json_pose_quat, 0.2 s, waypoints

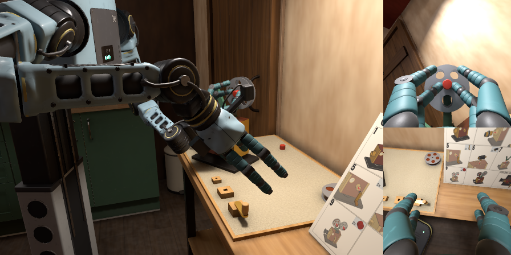R 461 -302 209, 59 27 -76, 42 -91 0, 110, tips 19 -63 131, 19 63 132, -19 63 131, -19 -63 131. L 443 116 257, 76 34 55, 63 -60 -50, 36, tips 19 26 131, 19 -26 131, -19 -15 131, -19 16 131. Base. Camera 403 -836 456, -9 95 -31, 100 8 -5
{"right": {"position": [0.461, -0.302, 0.209], "rotation": [0.073, -0.917, -0.203, -0.337], "gripper": 0.110, "thumb": [0.019, -0.063, 0.131], "index": [0.019, 0.063, 0.132], "middle": [-0.019, 0.063, 0.131], "ring": [-0.019, -0.063, 0.131]}, "left": {"position": [0.443, 0.116, 0.257], "rotation": [0.446, -0.472, 0.053, -0.758], "gripper": 0.036, "thumb": [0.019, 0.026, 0.131], "index": [0.019, -0.026, 0.131], "middle": [-0.019, -0.015, 0.131], "ring": [-0.019, 0.016, 0.131]}, "base": [0.000, 0.000, 0.000]}

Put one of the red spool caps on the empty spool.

{"right": {"position": [0.461, -0.301, 0.209], "rotation": [0.074, -0.917, -0.199, -0.337], "gripper": 0.112, "middle": [-0.019, 0.064, 0.131], "ring": [-0.019, -0.064, 0.131]}, "left": {"position": [0.443, 0.115, 0.256], "rotation": [0.447, -0.473, 0.052, -0.758], "middle": [-0.019, -0.002, 0.126], "ring": [-0.019, 0.002, 0.126]}, "base": [0.000, 0.000, -0.001]}
